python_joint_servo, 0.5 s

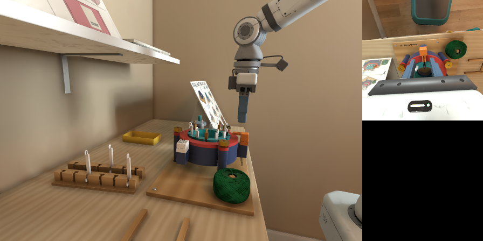R joints 15 -4 124 0 60 -22, 397 -88 955, 0 0 -100, -12 99 0, 38. Torso joints 359. Base. Camera 362 482 1060, 36 -91 -22, -93 -37 3
arm.servo_j([0.257, -0.068, 2.165, 0.003, 1.049, -0.383])
arm.gripper.move(0.038)
torso.move(0.359)
base.move(0.000, 0.000, 0.000)

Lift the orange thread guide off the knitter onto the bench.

arm.servo_j([0.262, -0.025, 2.287, 0.008, 0.882, -0.390])
